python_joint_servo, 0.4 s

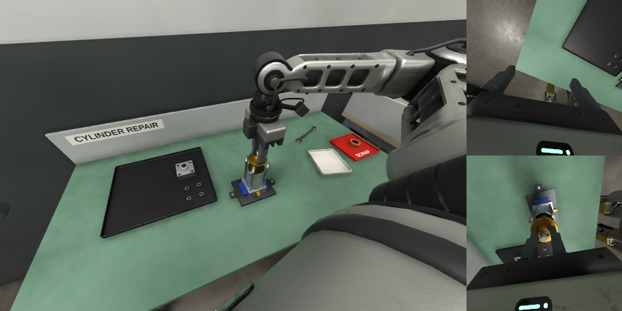R joints 108 72 -104 130 -84 89 -21, 330 -272 172, 0 0 -100, -98 21 0, 23. L joints -32 133 36 112 123 -75 42, 395 257 253, 0 0 -100, 0 -100 0, 110. Torso joints 451. Base. Head -33 45. Camera 108 -44 477, 59 -39 -71, -54 -84 0
right.servo_j([1.881, 1.265, -1.812, 2.263, -1.466, 1.556, -0.370])
right.gripper.move(0.023)
left.servo_j([-0.552, 2.321, 0.634, 1.947, 2.141, -1.305, 0.732])
left.gripper.move(0.110)
torso.move(0.451)
base.move(0.000, 0.000, 0.000)
head.move(-0.575, 0.784)

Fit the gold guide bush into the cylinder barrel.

right.servo_j([1.856, 1.267, -1.824, 2.264, -1.495, 1.533, -0.370])
right.gripper.move(0.000)
head.move(-0.573, 0.784)
